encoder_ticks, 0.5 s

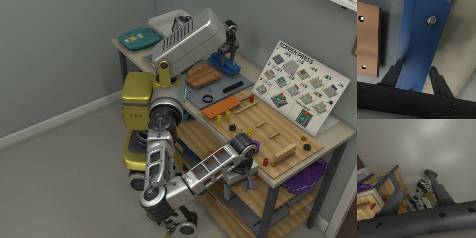R joints 98 90 -74 121 -77 111 90, 299 -389 1056, 0 0 -100, -83 -56 0, 60. L joints 57 91 -73 67 -83 76 -76, 308 657 871, 0 0 -100, 77 63 0, 57. Torso joints 397. Base. Camera 176 -1167 2051, -6 75 -66, 100 7 -1
3166,3078,1209,3430,1176,3310,3068,60,2696,3088,1219,2812,1102,2909,1187,57,397,0,0,2048

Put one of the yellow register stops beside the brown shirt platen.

3167,3076,1210,3428,1178,3313,3068,60,2746,3129,1276,2919,1065,3008,1215,57,395,0,0,2048
